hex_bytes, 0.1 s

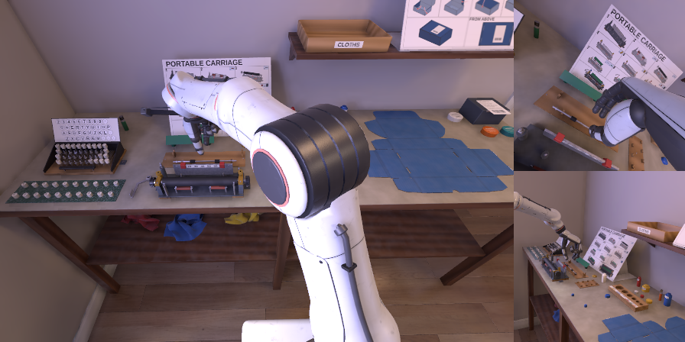R -190 535 661, 0 100 0, -2 0 100, 28, tips 21 41 177, 34 91 178, 9 91 178, -14 57 93, -30 55 85. Base. Camera 628, 0 71 71, 100 0 0

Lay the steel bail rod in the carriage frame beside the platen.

80380185F8067F9803CA6800800800800800800800800800800800800800800800800800800
